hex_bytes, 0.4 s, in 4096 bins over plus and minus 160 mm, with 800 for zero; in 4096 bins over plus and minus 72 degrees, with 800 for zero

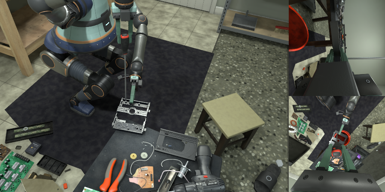R -55 493 759, -1 100 1, 98 1 18, 30. L -27 852 761, -8 16 -98, -3 -99 -16, 20. Camera 865, 3 73 69, 100 -4 0

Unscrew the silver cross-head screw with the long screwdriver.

8087DF80B7EC814D2ABF0800800800800800800FE8
